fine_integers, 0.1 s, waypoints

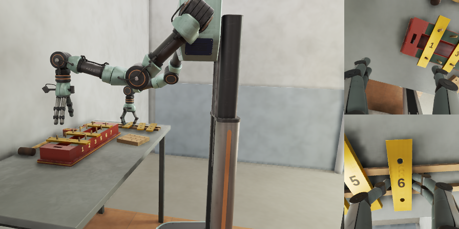R 416 -535 787, 2 -1 -100, 97 -26 2, 44, tips 0 -31 146, 12 30 147, -12 30 146. L 600 153 981, 0 0 -100, 0 -100 0, 126, tips 0 75 145, 12 -74 147, -12 -74 147. Base. Camera 205 1251 1222, -5 -98 -20, -100 4 2
41614,-53458,78704,24778,19001,232,4410,0,-3113,14552,1151,3010,14657,-1152,3005,14639,60041,15325,98084,-31404,-14,36,12610,0,7514,14545,1151,-7408,14653,-1152,-7408,14653,0,0,0

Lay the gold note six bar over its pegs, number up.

41623,-53441,78724,24931,18801,208,1306,0,-1045,13978,1152,1432,14288,-1152,1538,14293,60047,15373,98091,-31414,-14,17,12610,0,7516,14543,1152,-7410,14652,-1152,-7410,14652,-9,6,-3
